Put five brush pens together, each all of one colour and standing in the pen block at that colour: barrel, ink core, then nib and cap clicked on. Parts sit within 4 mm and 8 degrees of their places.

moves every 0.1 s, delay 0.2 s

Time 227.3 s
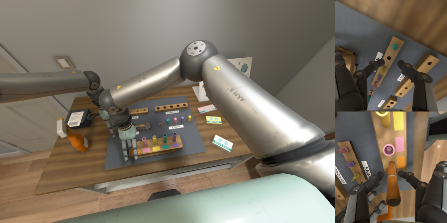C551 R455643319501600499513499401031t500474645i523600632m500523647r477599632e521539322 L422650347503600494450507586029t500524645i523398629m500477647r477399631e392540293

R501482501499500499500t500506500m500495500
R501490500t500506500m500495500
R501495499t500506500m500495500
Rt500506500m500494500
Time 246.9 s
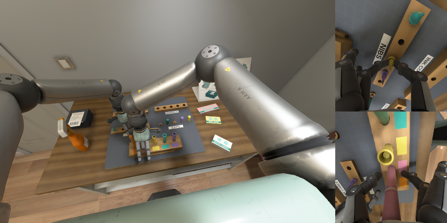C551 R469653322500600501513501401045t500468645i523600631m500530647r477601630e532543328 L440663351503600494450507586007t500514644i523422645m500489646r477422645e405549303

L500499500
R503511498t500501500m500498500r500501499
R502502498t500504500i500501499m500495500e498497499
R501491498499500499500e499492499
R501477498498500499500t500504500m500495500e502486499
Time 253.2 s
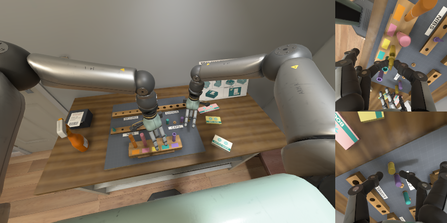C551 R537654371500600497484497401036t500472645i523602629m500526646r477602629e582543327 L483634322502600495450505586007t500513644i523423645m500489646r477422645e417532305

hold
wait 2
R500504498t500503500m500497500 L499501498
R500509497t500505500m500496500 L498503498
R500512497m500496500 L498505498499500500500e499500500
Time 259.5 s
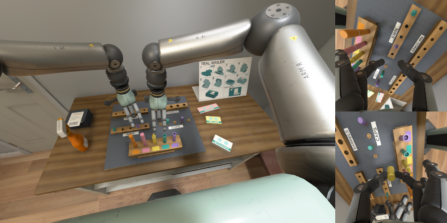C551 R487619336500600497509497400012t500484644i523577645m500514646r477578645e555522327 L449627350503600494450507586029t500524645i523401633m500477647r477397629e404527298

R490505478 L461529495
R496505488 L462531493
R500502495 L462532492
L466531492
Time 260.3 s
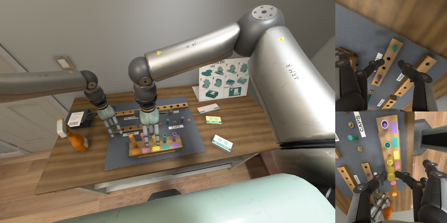C551 R482622323501600497513497401012t500484644i523577645m500514646r477579645e551524327 L418653347503600495449506586029t500524645i523401633m500477647r477397629e389543291

hold
hold
hold
L501499499
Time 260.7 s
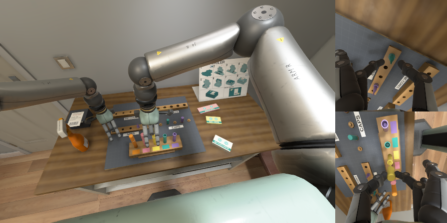C551 R482622323501600497513496401012t500484644i523577645m500514646r477579645e551524327 L416657346503600495449506586029t500524645i523401633m500477647r477397629e388545291

hold
hold
R502500500 L503499499
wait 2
R502499499
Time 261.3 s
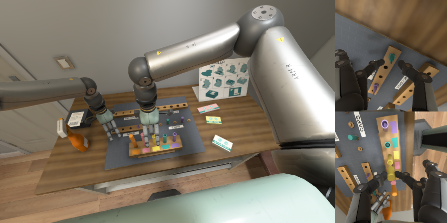C551 R482622324501600497513497401012t500484644i523577645m500514646r477579645e551524327 L416657346503600495449506586029t500524645i523401633m500477647r477397629e389545291

hold
Lt500498500m500503500
R502501498 L500503499t500495500m500506500
R502504498 L499508499t500495500
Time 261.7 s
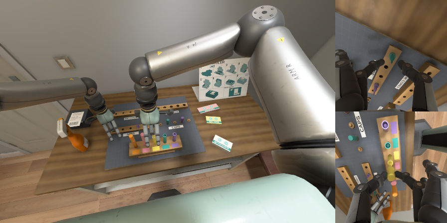C551 R482622324501600497513497401012t500484644i523577645m500514646r477579645e552524327 L417657346503600495449506586029t500524645i523401633m500477647r477397629e389545291

R502508499 L500511499t500495500m500506500
R501511499 L501510499t500495500m500506500
R501512499 L501507499t500495500m500506500
R502512499 L500503499t500495500m500506500
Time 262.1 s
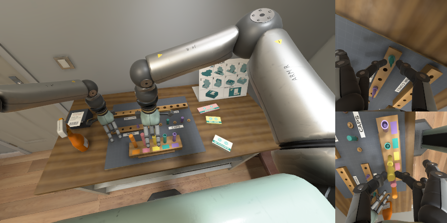C551 R482625323501600497513497401012t500484644i523577645m500514646r477579645e551526328 L416662346503600495449506586016t500519645i523401632m500485647r477397629e389548292

R502511499 Lt500495500m500506500
R501510499 L501499499t500499500m500502499
R501508499 Lt500494497i500498498m500510495r500502502
R501505500 Lt500489495i500501500m500518491r500506505
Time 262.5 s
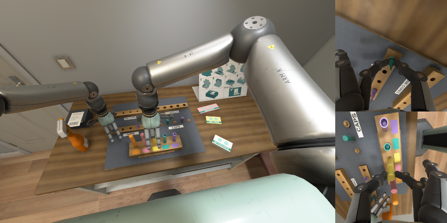C551 R483630324501600497513496401012t500484644i523577645m500514646r477579645e550529329 L416663346503600495449506586009t500515646i523401632m500488648r477397629e389548292

R501502499 Lt500485493i500504503m500523488
Li500505504r500506505
Li500504503r500506505
R501501499 L501499499i500502502r500506505
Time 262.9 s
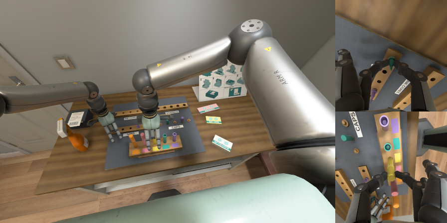C551 R483631324501600497513497401012t500484644i523577645m500514646r477579645e550530329 L416663346503600495449506586007t500514644i523407637m500490646r477402633e389549292

Rt500510496m500485494r500499500 Li500502501r500507505
R501502499t500503499m500495498r500499500
Rt500499500m500500501r500501500
R502503498m500501500r500501500 Li500498499r500502501
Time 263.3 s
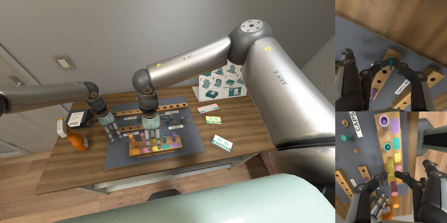C551 R482632324501600497513497401013t500484644i523577645m500515646r477578645e550530329 L416663346503600495449506586006t500514644i523413641m500490646r477410640e389549292

R502504498t500499500 Lr500503501
R501504499t500499500m500500499
R501504499t500497500m500502500 Lr500504502
R501512498501500500500t500492500i500508496m500507500r500508496 Lr500506503
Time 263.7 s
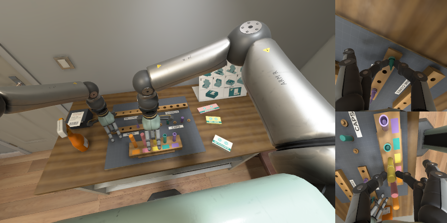C551 R483633324501600497513497401017t500482644i523577645m500517646r477579645e550531329 L416663346503600495449506586006t500514644i523412641m500490646r477414641e389549292

R500521498t500488500i500514493m500511500r500514492
R500529499502500501500t500488500i500514492m500512500r500514492e493516502 Lr500505502
R500533499502500501500t500492501i500516490r500513491
R500529499502500501500i500512491r500511492
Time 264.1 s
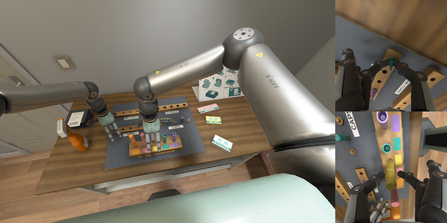C551 R482640324501600498513497401032t500474644i523587641m500524646r477588640e549534330 L416663346503600495449506586006t500514644i523412640m500490646r477419644e389549292

R501522498i500509493r500508493
R502516499501500500500r500505496
R502514499t500499500
R502511499i500504496
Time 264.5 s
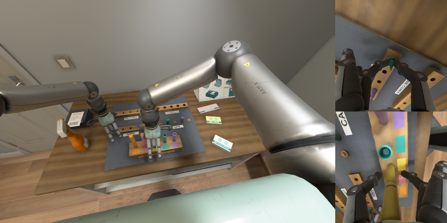C551 R482652324500600500513500401044t500469645i523599632m500531646r477601630e546543330 L416663346503600495449506586006t500514644i523412640m500490646r477422645e389548292

R504513499
hold
Ri500503498
R503512499
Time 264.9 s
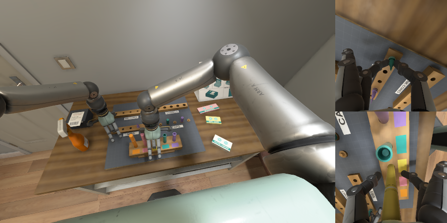C551 R482653325500600501513501401045t500468645i523600632m500531646r477602629e545544331 L416663347503600495449506586006t500514644i523412640m500490646r477422645e389549293

Ri500503497
hold
R504511498t500502500i500501499m500499501
R503502498t500506500m500496501
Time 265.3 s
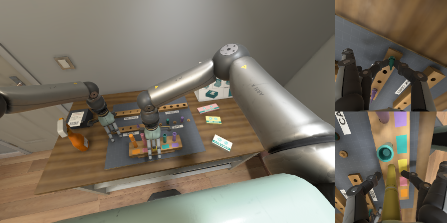C551 R482653325500600501513501401045t500468645i523602629m500531646r477602630e545544331 L416663347503600495449506586006t500514644i523412640m500490646r477422645e389549293

R502492499
R501478499499500500500t500506500m500495500
R501466499498500500500t500506500m500494500
R502462498t500506500m500494500
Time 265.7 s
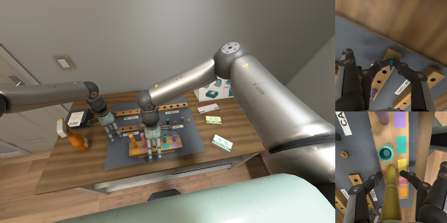C551 R482651324500600500513500401037t500472645i523603629m500527647r477602630e546542330 L416663346503600495449506586006t500514644i523412640m500490646r477422645e390549292

R502465498498500500500t500506500m500494500e506477497
R502474500t500506500m500494500
R502482500t500506500m500494500
R502490499t500506500m500494500
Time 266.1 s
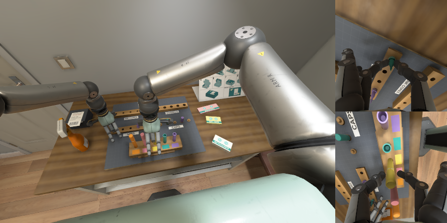C551 R482636324500600498513498401024t500479645i523603629m500521647r477602630e549534330 L416662346503600495449506586006t500514644i523412640m500490646r477422645e389548292

R501495499t500506500m500494500
R501498499t500501499m500498499
Rt500506497i500498502m500489495r500499501
Rt500511495i500494505m500481491r500496503
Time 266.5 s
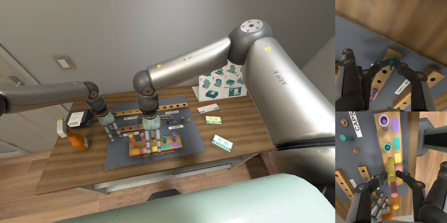C551 R483632324500600497513497401015t500484646i523603629m500517648r477602630e550530329 L416663346503600495449506586006t500514644i523412640m500490646r477422645e389549292

Rt500515493m500477489r500493506
Ri500494505m500478490r500494505
R501499499i500494505r500494505
R501496499t500514494i500493505r500493505
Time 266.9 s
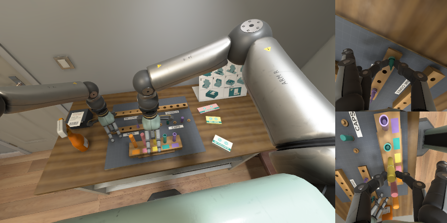C551 R483632324500600497513497401012t500485644i523597634m500515646r477597634e550530329 L416663346503600495449506586006t500514644i523412640m500490646r477422645e389549292

R501492499i500493505r500494504
Ri500493504
R501497499i500493504r500496503
Ri500494503r500495503
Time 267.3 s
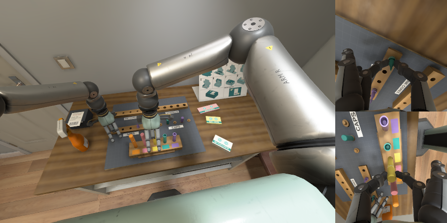C551 R483630324500600497513497401012t500485644i523589640m500515646r477589639e551529328 L416663346503600495449506586006t500514644i523412640m500490646r477422645e389549292

Ri500494503r500496502
R501500499t500510496i500496502m500483493r500500499
R502505500t500504499i500501500m500494498r500503498
R502510500t500499500i500504498m500501500r500502499
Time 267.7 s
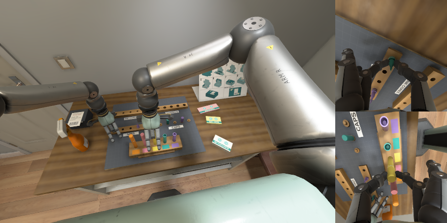C551 R483630324500600497513497401012t500485644i523583643m500515646r477585642e550529328 L416663346503600495449506586006t500514644i523412640m500490646r477422645e389549292

Rr500500501
R501502499t500499500r500500501 L501498499
Rm500500499r500501500 L501491499
Rt500497500m500502500 L502482499
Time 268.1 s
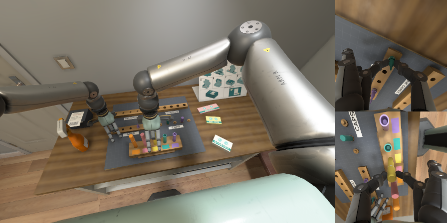C551 R483633324500600497513497401016t500483645i523586641m500517647r477588641e550531329 L416663346503600495449506586006t500514644i523412640m500490646r477422645e389548292

Rt500492500i500505497m500507500r500505496 L504471499
R502498498t500489500i500511493m500509500r500510493 L507463500
R502491499t500492500i500513491m500507500r500511492 L516462502
R502483500i500510492r500509493 L526466504
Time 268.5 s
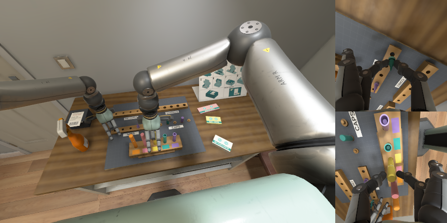C551 R483633324500600497513497401024t500479645i523588640m500521646r477590639e550531329 L417654346503600495449506586006t500514644i523412640m500490646r477422645e388545291

R504477504500501500500r500506495 L537472505e521485513
R509475510500503500500i500504496 L546477507
R518481522500504500500 L550479508
R526490534500505500500i500505495 L551480508
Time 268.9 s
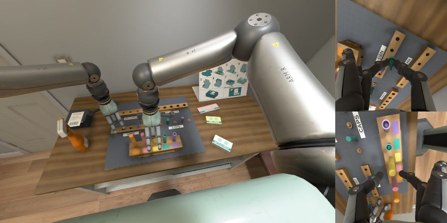C551 R484624326500600497511497401035t500473645i523597634m500526646r477601631e554526328 L432639349503600495449506586006t500514644i523412640m500490646r477422645e395535294

R530496542500506500500r500501499 L552480508
R532498544500506500500e520499499 L552481506
R532500544500506500500e517499499 L551483501
R530500541500505500500 L548486494
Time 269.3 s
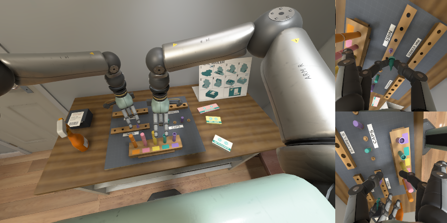C551 R494622341500600497504497400036t500472645i523597634m500526646r477602630e561525328 L450632352503600495449506586006t500514644i523412640m500490646r477422645e404533300

R525504536501505500500r500502498 L545489486e528490507
R517510530501505500500 L542492478e524487504
R509519522501504499500 L540495469e518493503
R501527515501504500500 L538498464e513499503
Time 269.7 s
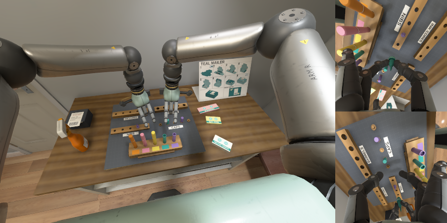C551 R506623358499600496496496400036t500472645i523597634m500526646r477601631e568525327 L471627349503600495449506586006t500514644i523412640m500490646r477422645e416530304

R492538507500504500500 L537501461
R485544502500505500500 L536502463
R484545497501505500500 L532508467
R487541497501505500500 L525513473
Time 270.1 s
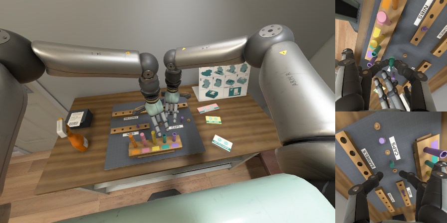C551 R504639364500600496489496401036t500472645i523597634m500526646r477601631e562536330 L489626332503600495449505586006t500514644i523412640m500490646r477422645e425528306

R492531497 L516516483
R496519498 L507514492499500500500
R498508498501501500500 L501508497
R499502498 L499503498
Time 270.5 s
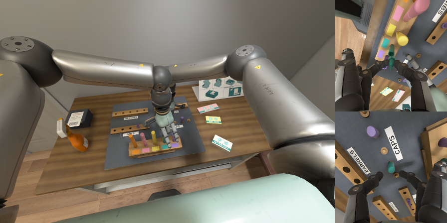C551 R500653364500600496484496401036t500472645i523597634m500526646r477601631e557546331 L497633325503600495449506586006t500514644i523412640m500490646r477422645e430533307

hold
hold
hold
hold
R499499499 L499499499
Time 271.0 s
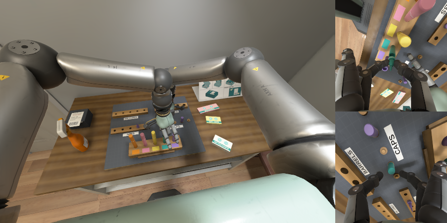C551 R500654364500600497483497401036t500472645i523597634m500526646r477601631e557546331 L497634325503600494449506586006t500514644i523412640m500490646r477422645e430533308

R499499498
R499499498 L498499498
L499499498
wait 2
R501504498t500503500m500497500r500502498 L500501498
